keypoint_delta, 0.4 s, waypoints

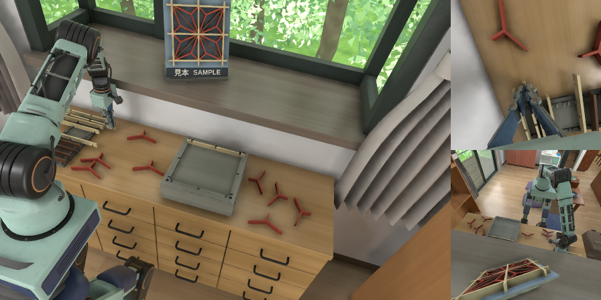R -396 890 1025, 2 100 4, -26 5 -96, 5. Base. Camera 934, 8 69 72, 99 -12 0

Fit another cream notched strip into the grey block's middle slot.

R525500493499501495502500504 B500500500
